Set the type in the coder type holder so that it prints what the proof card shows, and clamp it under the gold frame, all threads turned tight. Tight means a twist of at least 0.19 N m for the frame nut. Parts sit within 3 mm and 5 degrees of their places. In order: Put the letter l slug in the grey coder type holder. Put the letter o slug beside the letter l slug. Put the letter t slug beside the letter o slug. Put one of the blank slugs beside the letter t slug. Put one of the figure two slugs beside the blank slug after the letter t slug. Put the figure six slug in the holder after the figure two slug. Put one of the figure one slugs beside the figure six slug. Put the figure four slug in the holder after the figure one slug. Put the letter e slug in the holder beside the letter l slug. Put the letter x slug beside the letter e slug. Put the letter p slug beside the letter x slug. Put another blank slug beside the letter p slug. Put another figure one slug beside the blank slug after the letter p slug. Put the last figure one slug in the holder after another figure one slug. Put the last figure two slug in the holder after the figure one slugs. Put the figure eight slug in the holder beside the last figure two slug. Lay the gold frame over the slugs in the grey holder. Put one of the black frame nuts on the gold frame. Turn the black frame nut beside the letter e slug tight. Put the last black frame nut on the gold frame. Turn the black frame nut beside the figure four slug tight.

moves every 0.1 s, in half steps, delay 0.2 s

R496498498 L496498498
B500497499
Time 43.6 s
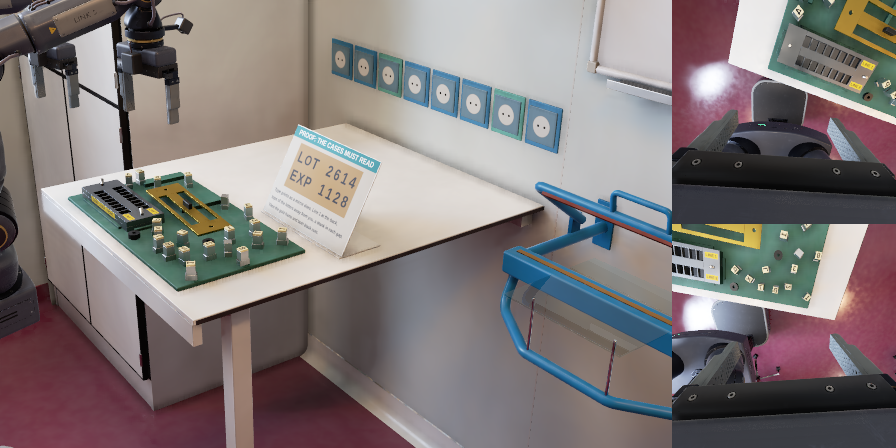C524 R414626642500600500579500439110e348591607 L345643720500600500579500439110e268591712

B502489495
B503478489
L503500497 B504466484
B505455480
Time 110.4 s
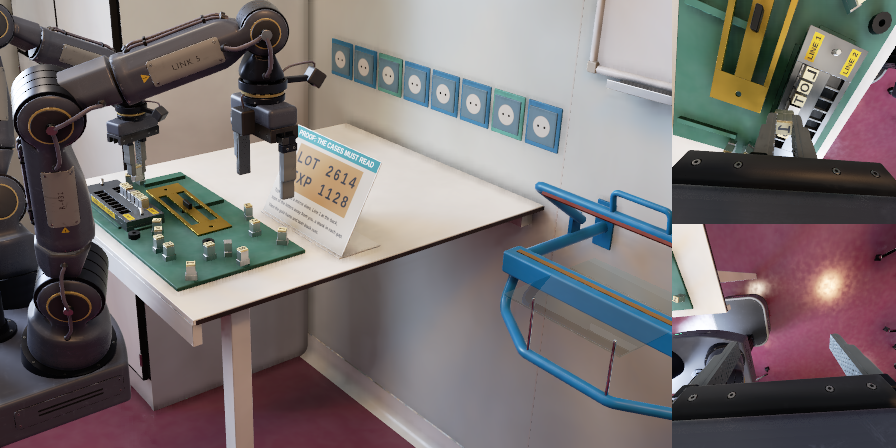C524 R473625559500600500561500421110e401591542 L382684723500600500433500426017e326593678

L468498525502522500500
L477500515502514500500
L487506508
L493514503500502500500
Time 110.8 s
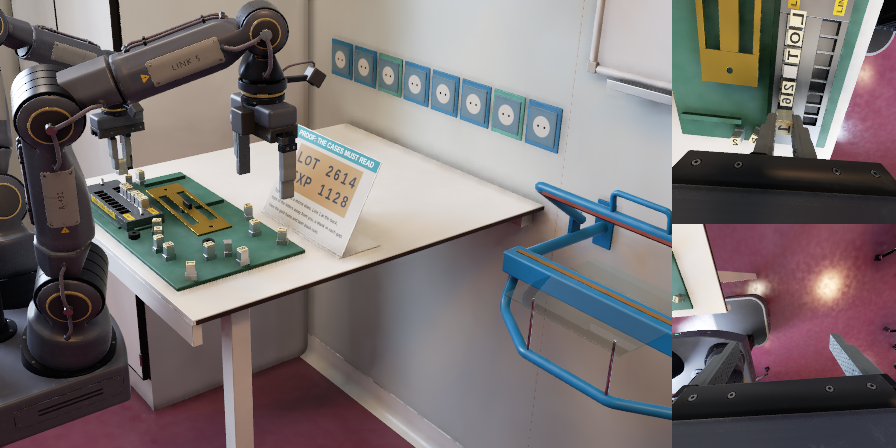C524 R473625559500600500561500421110e401591542 L374684730500600500421500439017e324593678

L498530500
L498544500
L498542500
L498530500
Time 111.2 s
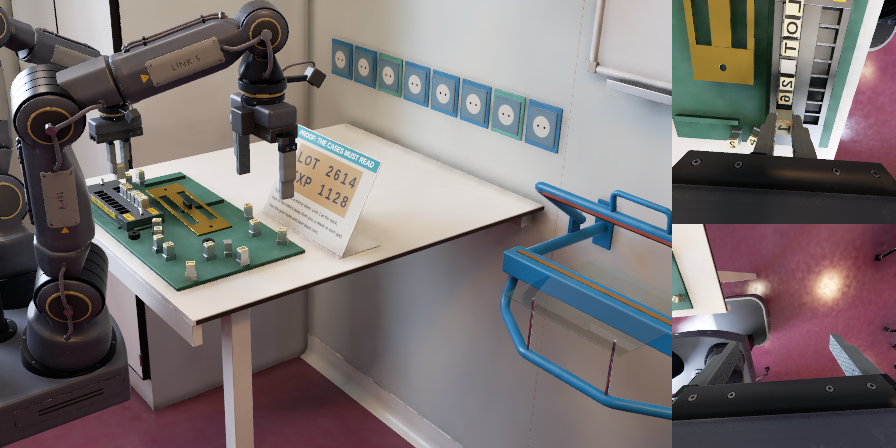C524 R473625559500600500561500421110e401591542 L374690730500600500420500439017e326594680

L498514500
hold
L498498498
hold
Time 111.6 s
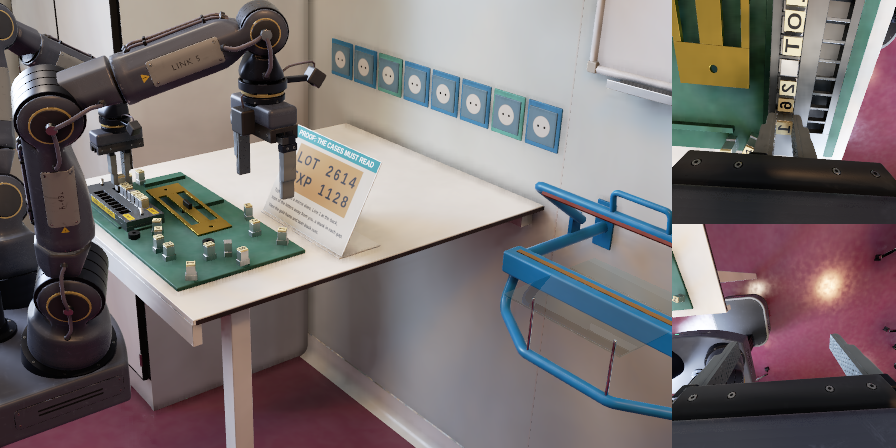C524 R473625559500600500561500421110e401591542 L373694730500600500421500439017e327595681

L498498498500502500500
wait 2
L500500498
L500504498
L500508498
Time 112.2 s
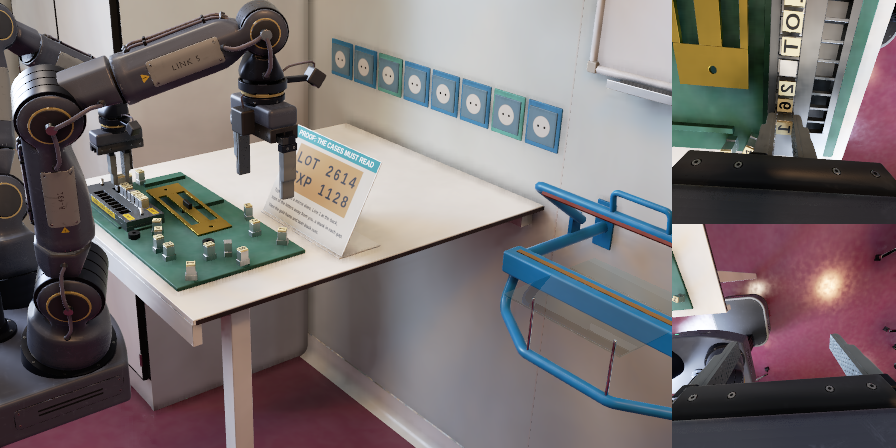C524 R473625559500600500561500421110e401591542 L373694730500600500420500440017e327595681

L498510500
L498510500
L498510498
L498510498
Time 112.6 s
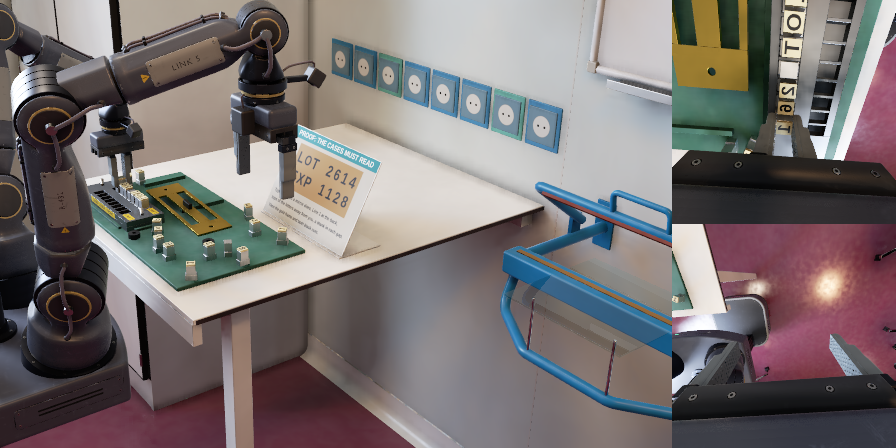C524 R473625559500600500561500421110e401591542 L374695730500600500420500440017e328595682

L498506500
L498502500
hold
hold
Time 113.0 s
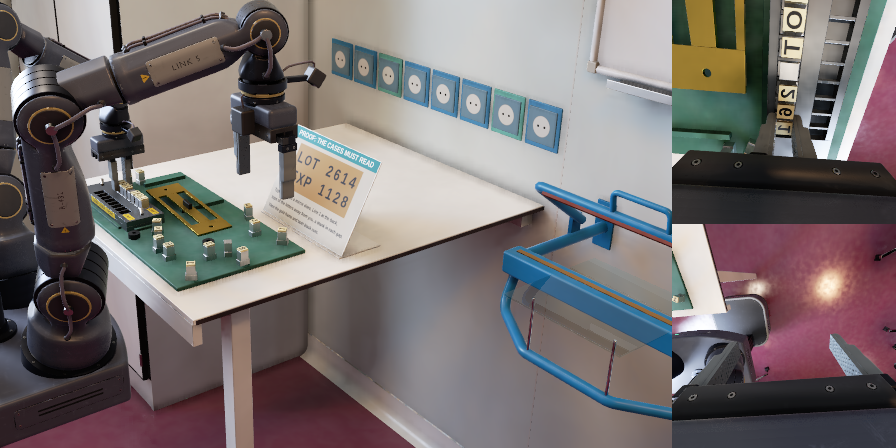C524 R473625559500600500561500421110e401591542 L374698730500600500420500440017e329595683

hold
hold
hold
L500498498
hold
hold
L498500498500500500511
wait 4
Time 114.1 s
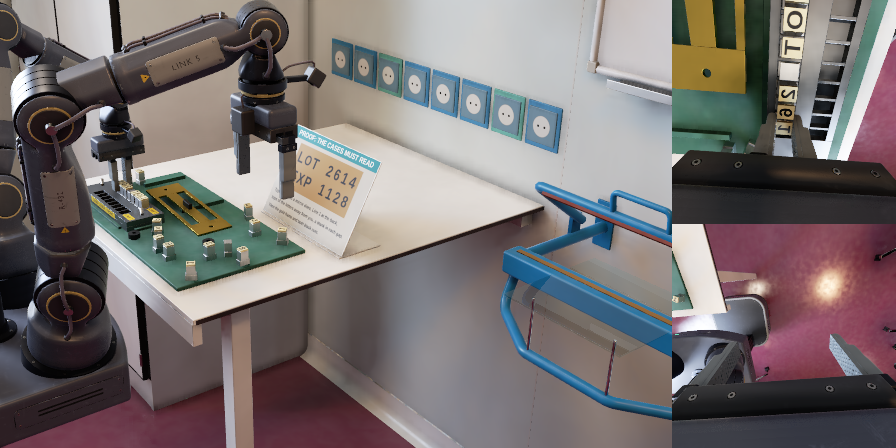C524 R473625559500600500561500421110e401591542 L374698730500600500420500440028e329595683

hold
L498476500
L498454500500498500500
L499448506500486500500
L497460516500470500500
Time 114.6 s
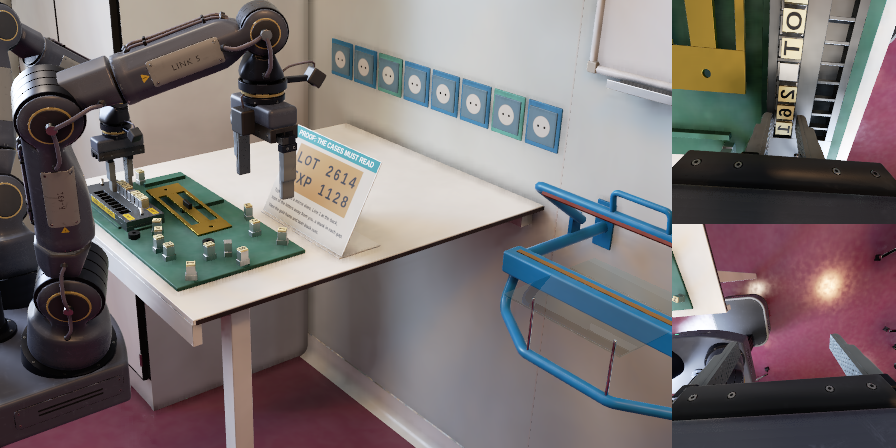C524 R473625559500600500561500421110e401591542 L374695730500600500420500440028e327594681

L497476530500450500500
L498492540500434500500
L499498546500422500500
L498500548500418500500
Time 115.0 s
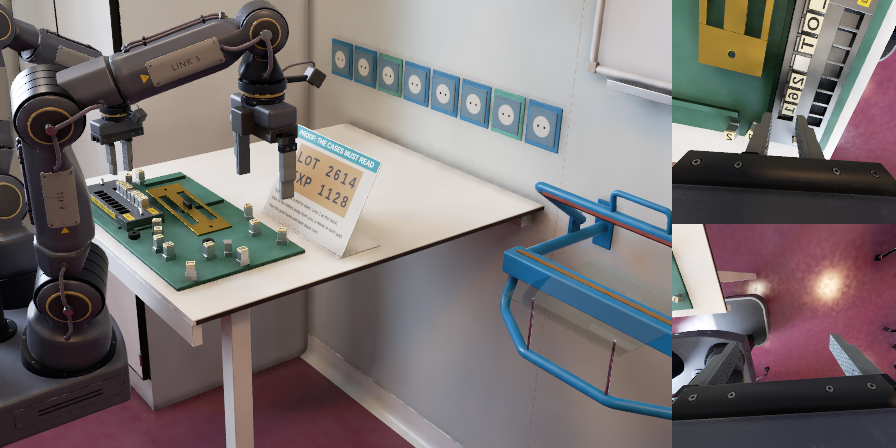C524 R473625559500600500561500421110e401591542 L374688733500600500434500425028e327594681

L498508550500416500500
L499516546500420500500e539512523
L498522536502434500500e536512518
L498520526502452500500e526510514
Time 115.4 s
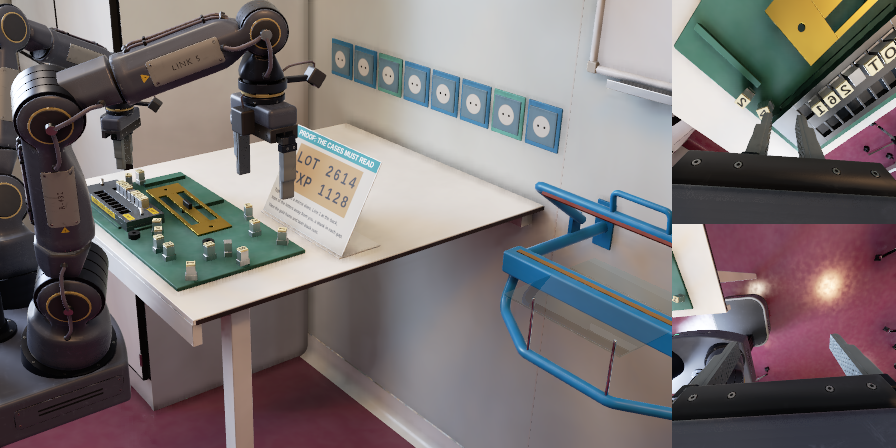C524 R473625559500600500561500421110e401591542 L374689745500600500493500400028e335597687

L498512514500476498500
hold
L498500498
hold
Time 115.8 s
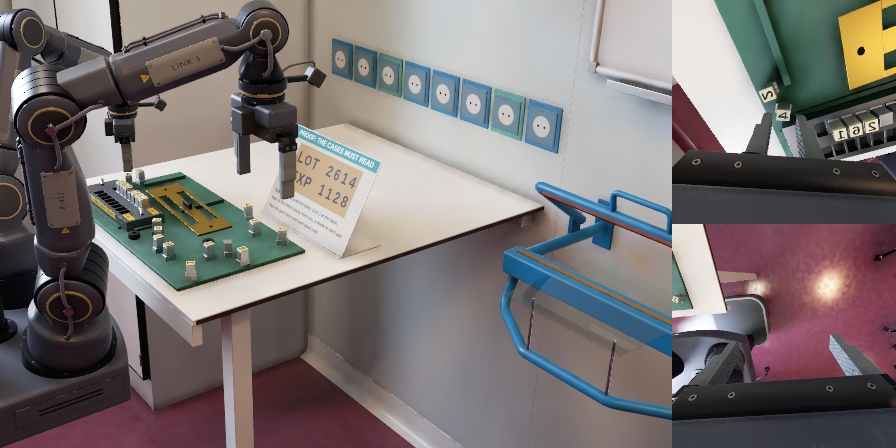C524 R473625559500600500561500421110e401591542 L374692750500600500522500403028e339599689

L498502498
L498520498
L498540498
L498540500
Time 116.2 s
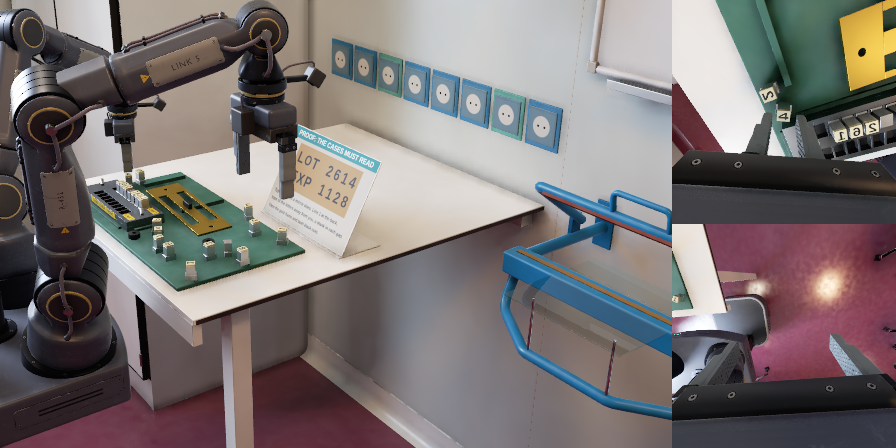C524 R473625559500600500561500421110e401591542 L374693750500600500522500402028e339599689

L498528500
L498514498
hold
hold
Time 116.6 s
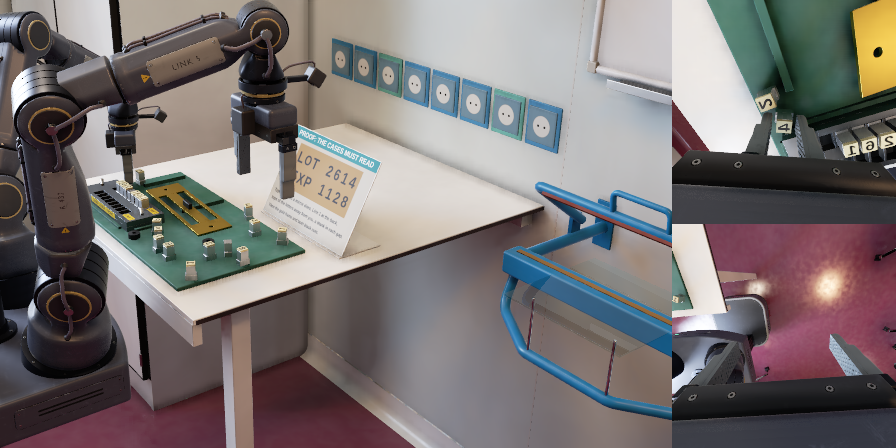C524 R473625559500600500561500421110e401591542 L373700750500600500522500402028e341600691

L498498500500500500482
hold
hold
hold
hold
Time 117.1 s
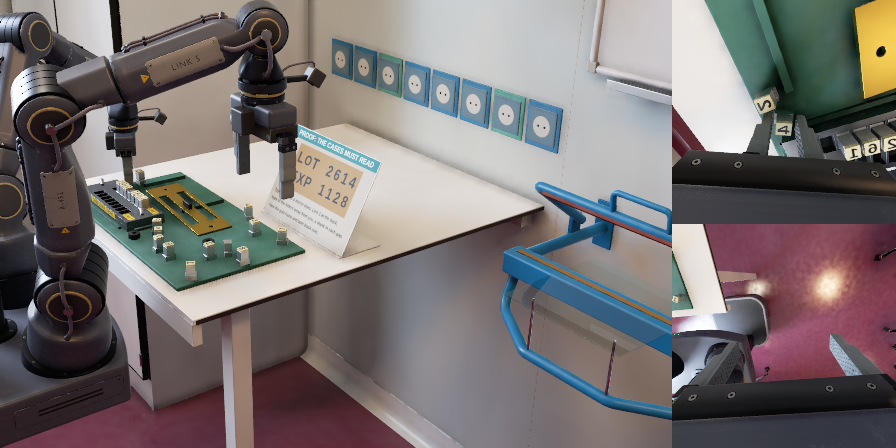C524 R473625559500600500561500421110e401591542 L373701750500600500522500402020e341600692

hold
L498476498
L498448498
L499422496502506500500
L497412491500516500500
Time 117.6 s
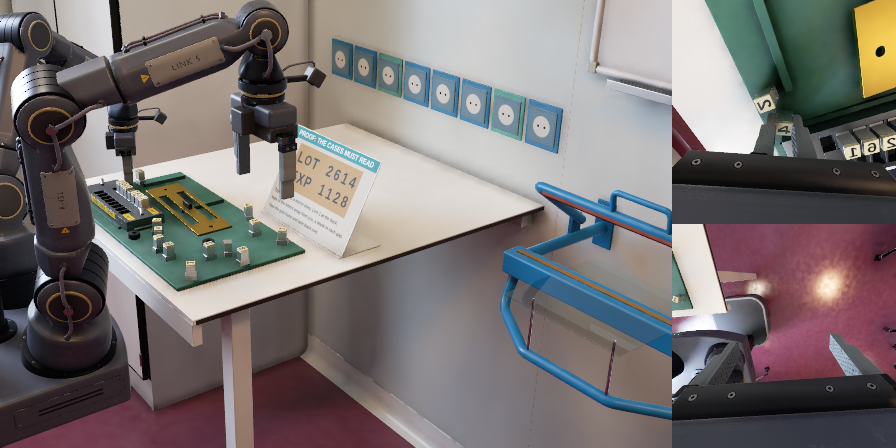C524 R473625559500600500561500421110e401591542 L373699749500600500522500402017e340600691

L497440483500532500500
L494474475500550500500
L492498464500572502500
L491500458500586500500
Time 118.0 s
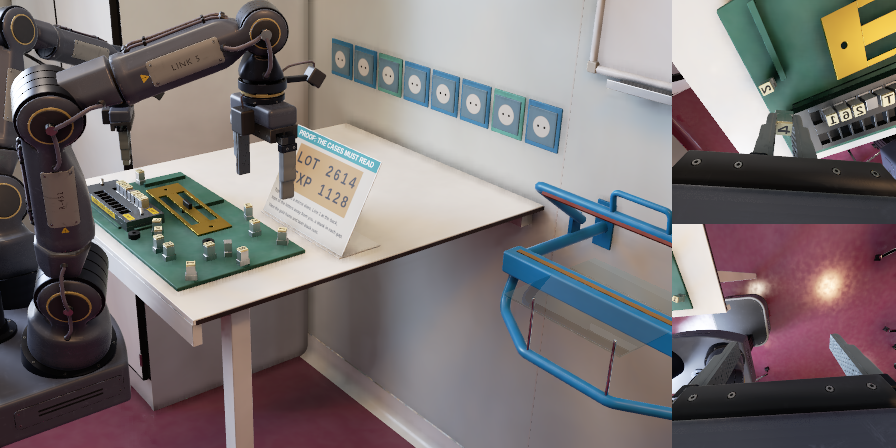C524 R473625559500600500561500421110e401591542 L373684747500600501506500400017e334596685

L493500456500588500500
L493498458500584500500
L493498466500570500500
L492500472500556500500
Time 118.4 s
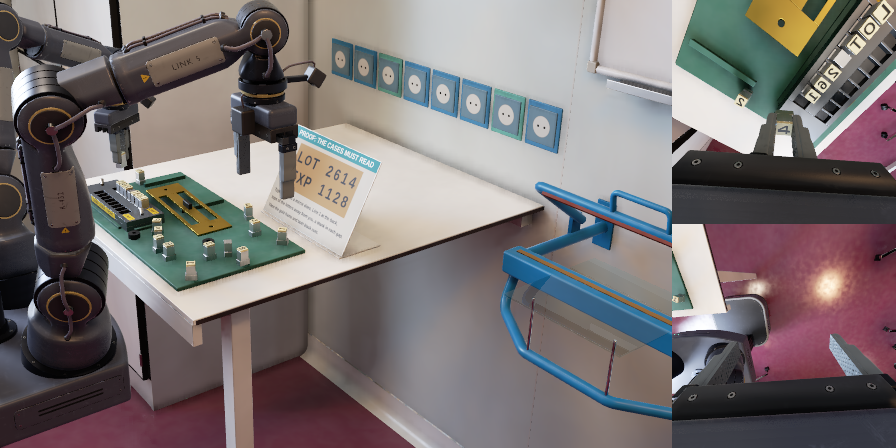C524 R473625559500600500561500421110e401591542 L372684739500600500449500414017e328594681

L495504481500536500500
L496512489498520500500
L497530495500508500500
L498546498500502500500
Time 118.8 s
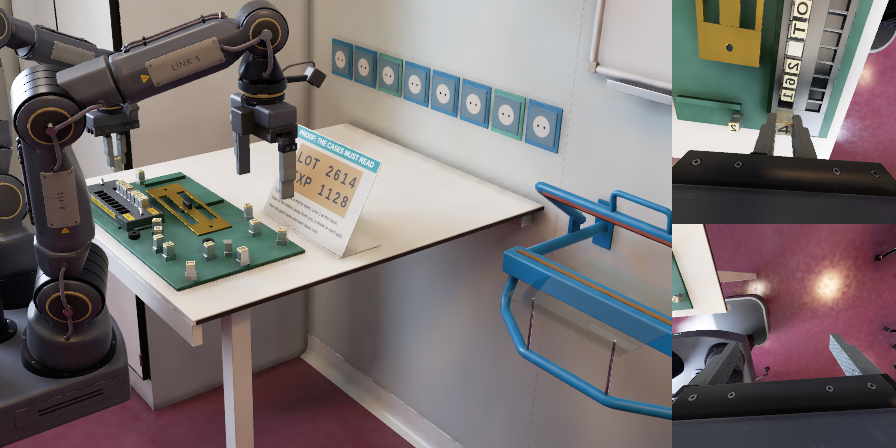C524 R473625559500600500561500421110e401591542 L371685734500600500422500438017e325594679

L498542498
L498528500
L498514500
hold
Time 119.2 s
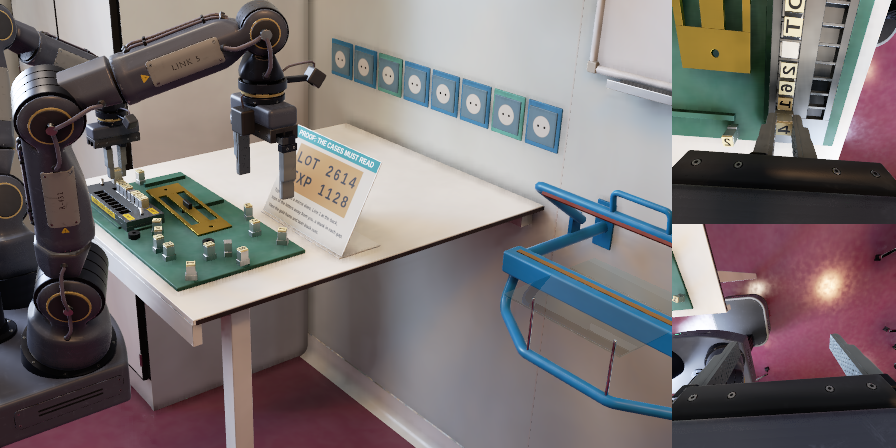C524 R473625559500600500561500421110e401591542 L371693734500600500420500440017e328595682

hold
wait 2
L498500498
L498504498500502500500
L498508500
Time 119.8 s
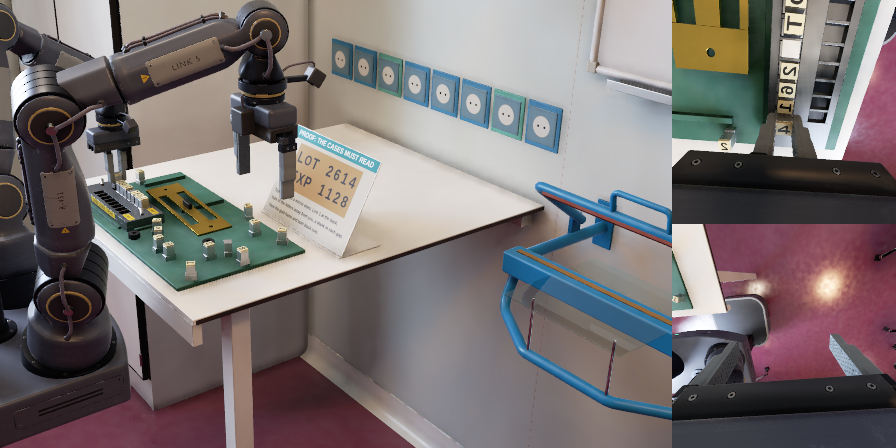C524 R473625559500600500561500421110e401591542 L371694734500600500420500439017e328595682

L500510500
L500510500
L498510498
L498510498
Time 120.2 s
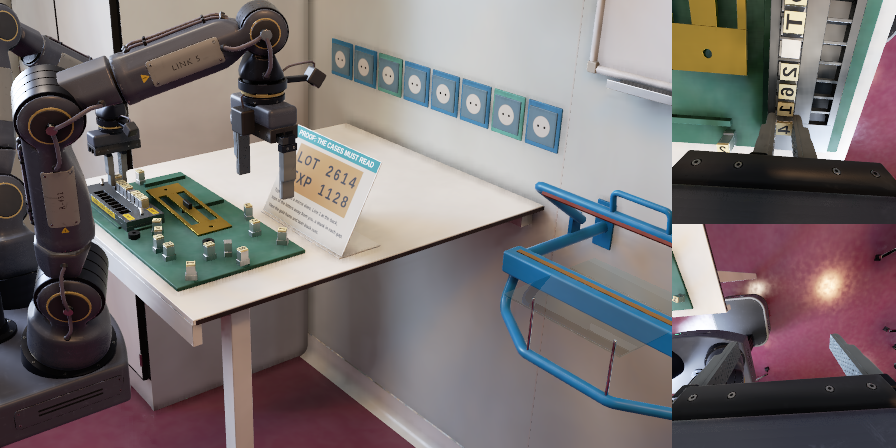C524 R473625559500600500561500421110e401591542 L371696734500600500420500440017e329595683

hold
hold
L498498500500500500511
hold
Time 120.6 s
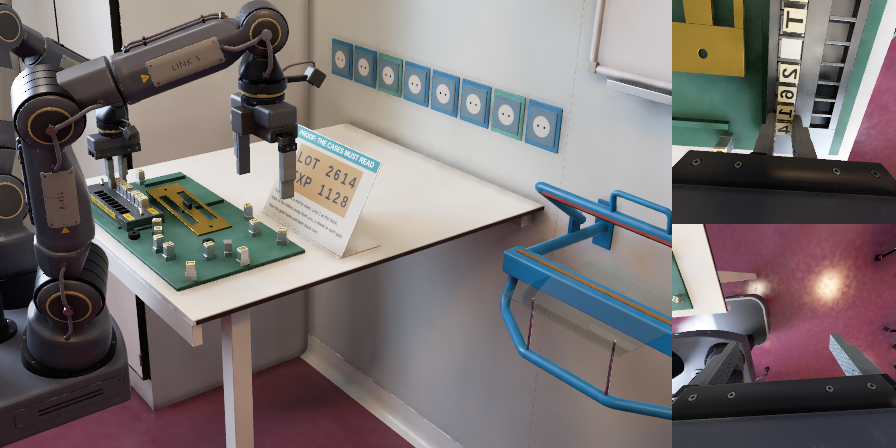C524 R473625559500600500561500421110e401591542 L371698734500600500420500440017e329596683

hold
L498500498
hold
hold
L498494500
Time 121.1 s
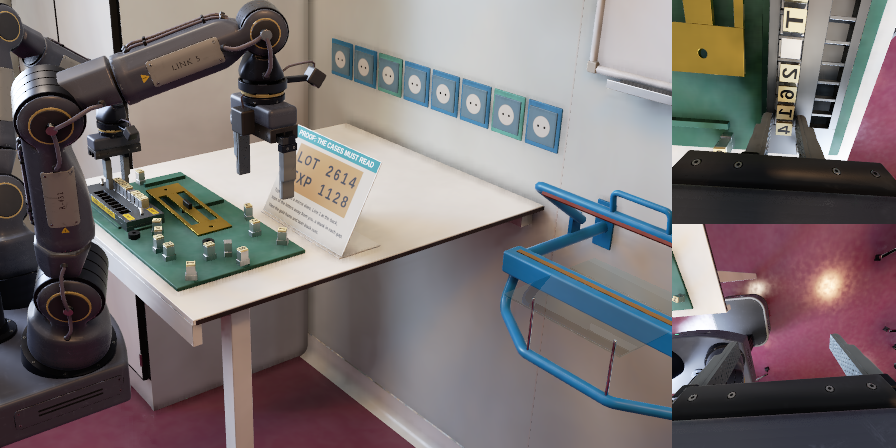C524 R473625559500600500561500421110e401591542 L371698734500600500420500440028e329596683

L498476500
L500456498
L507448495500496498500
L518458491500490500500
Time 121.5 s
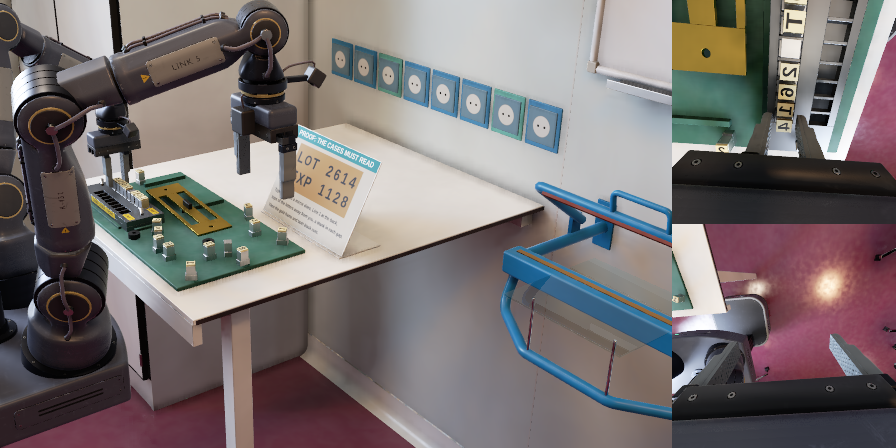C524 R473625559500600500561500421110e401591542 L371693734500600500420500440028e328595682

L541474484500480500500
L565490476500470500500
L592498468500456500500
L612500461500448500500
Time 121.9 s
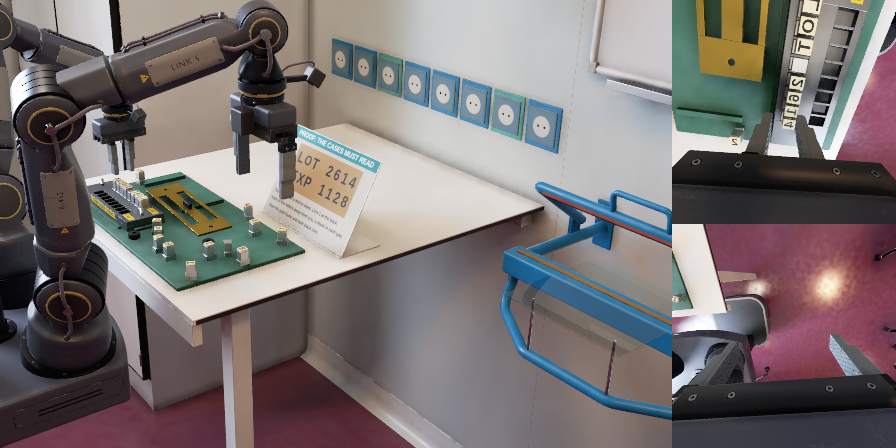C524 R473625559500600500561500421110e401591542 L379688731500600500429500430028e329595681

L618500456500444500500e578508509
L621500455500442500500
L621500455500442500500
L620500457500442498500
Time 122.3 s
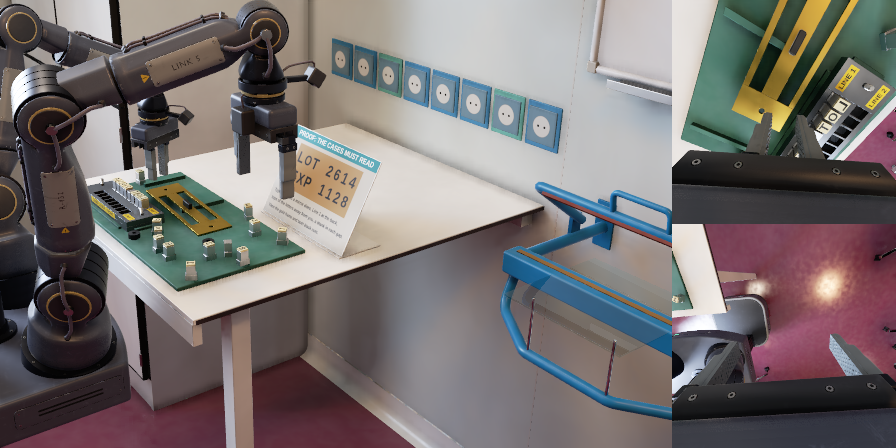C524 R473625559500600500561500421110e401591542 L403688723499600500461500408028e344596683

L620498457500442498500
L620500457500442498500
L623508455500442498500
L616516458500444498500
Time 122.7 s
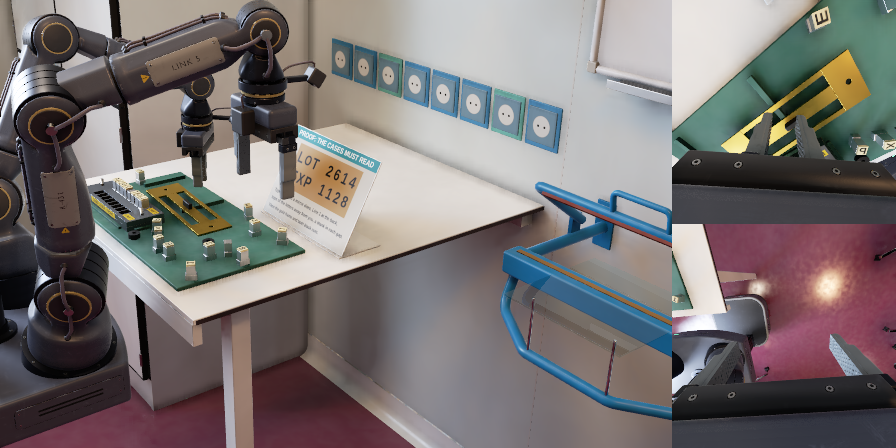C524 R473625559500600500561500421110e401591542 L429688714499600500501500400028e363601681

L591520466500456500500
L565522476500468500500
L532514489500484498500
hold
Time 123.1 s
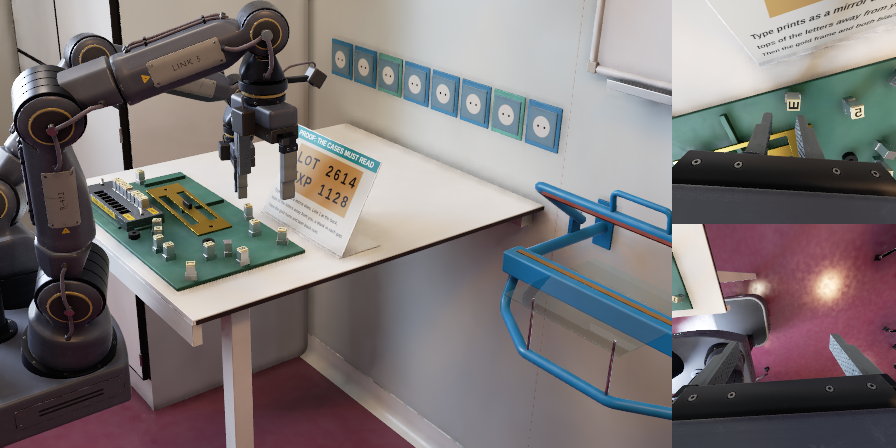C524 R473626559500600500561500421110e401591542 L449692706499600500534501406028e380609677

hold
hold
hold
hold
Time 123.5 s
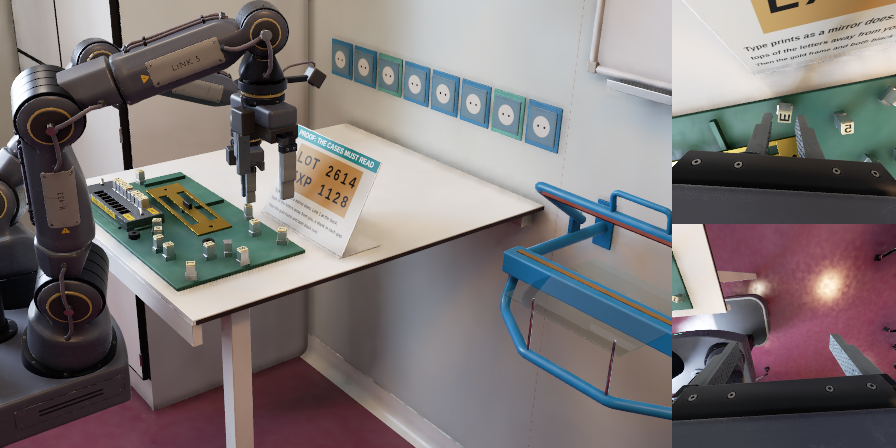C524 R473626559500600500561500421110e401591542 L451693706500600501536501407028e381610677

hold
L496498501
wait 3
L498500500
L496504497
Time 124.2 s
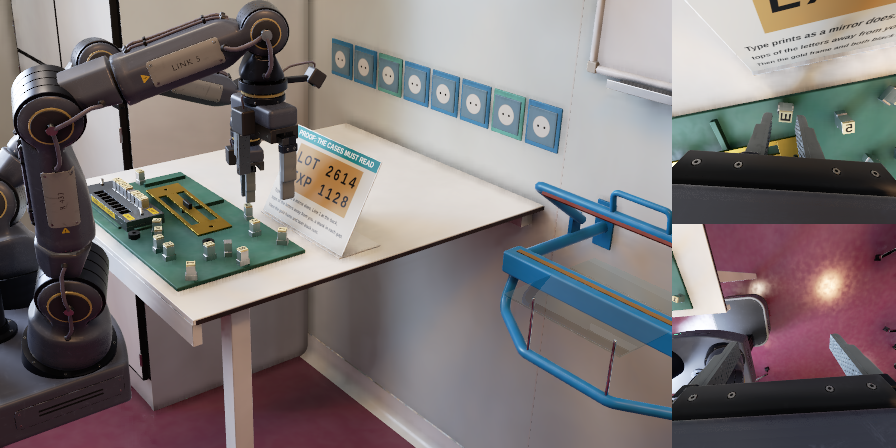C524 R473626559500600500561500421110e401591542 L450692706500600501536501407028e381610677

L497506495
L497508495
L498510498
L498510500
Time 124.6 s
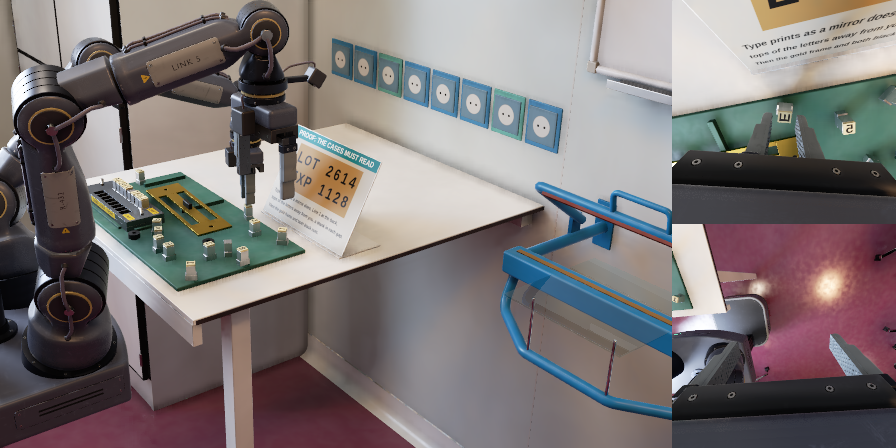C524 R473626559500600500561500421110e401591542 L450694706500600501536501407028e381610677

L498510500
L496510499
L496512499
L496510499
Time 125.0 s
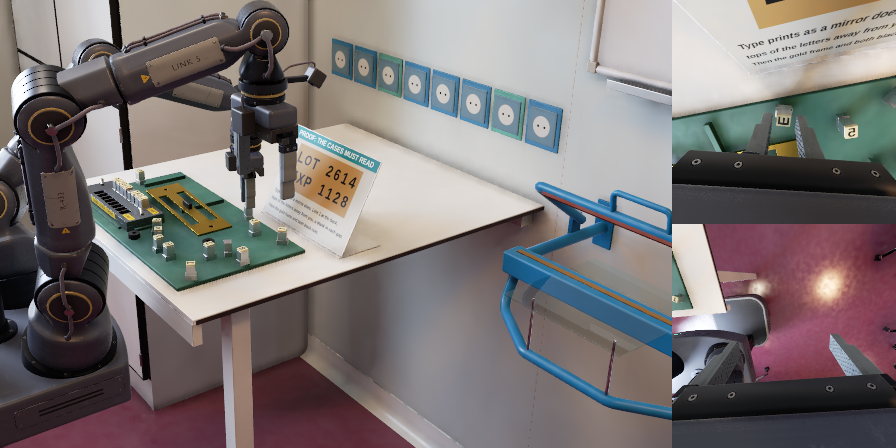C524 R473626559500600500561500421110e401591542 L450696705500600501536501407028e382610677

L498510500
L498510502
L498512502
L498510500
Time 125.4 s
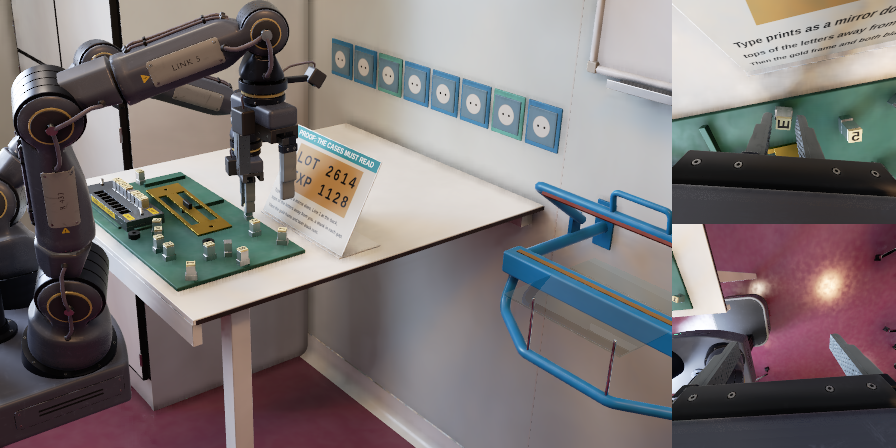C524 R473626559500600500561500421110e401591542 L450699705500600501536501407028e382611678

L498508500
L498504500
hold
hold
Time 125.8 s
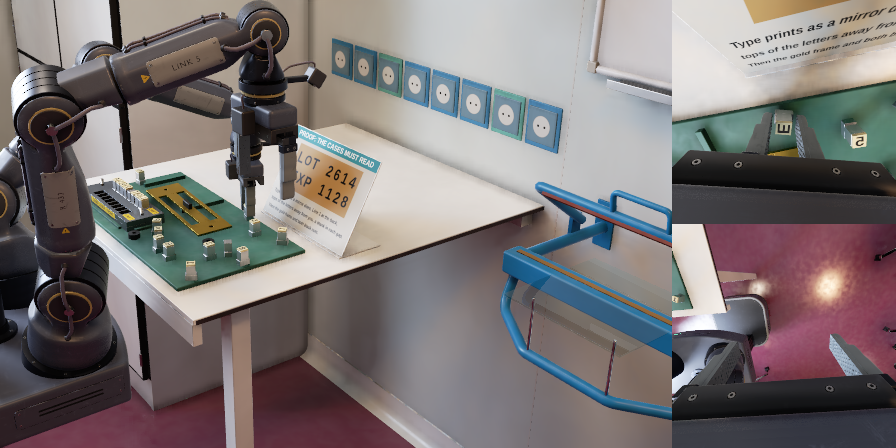C524 R473626559500600500561500421110e401591542 L450701705500600501535501407028e383612678

L496498499498500500482
hold
hold
hold
hold
